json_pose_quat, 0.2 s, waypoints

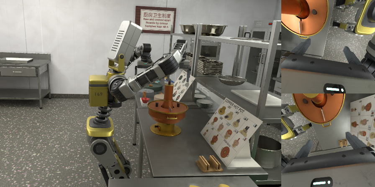R 405 -116 398, -1 0 -100, 99 -12 -1, 110. L 253 133 353, -1 0 -100, -99 11 1, 110. Base. Camera -99 -1443 690, 20 94 -27, 98 -19 5
{"right": {"position": [0.405, -0.116, 0.398], "rotation": [0.001, -0.747, -0.665, 0.004], "gripper": 0.110}, "left": {"position": [0.253, 0.133, 0.353], "rotation": [0.002, 0.667, -0.745, -0.003], "gripper": 0.110}, "base": [0.000, 0.000, 0.000]}

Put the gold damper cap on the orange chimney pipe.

{"done": true}
